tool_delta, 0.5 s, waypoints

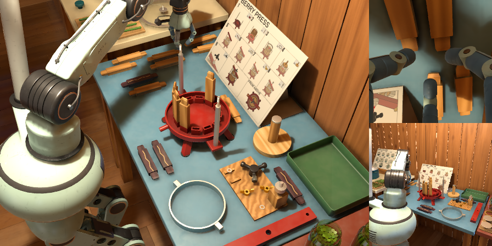R -25 1069 1437, 0 100 0, 26 0 97, 39, tips 0 -28 146, 24 14 147, -24 13 147. Base. Camera 1136, -1 73 68, 100 1 0

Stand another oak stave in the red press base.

R510518514499500485501t500500500i500500500m500500499 B500500500
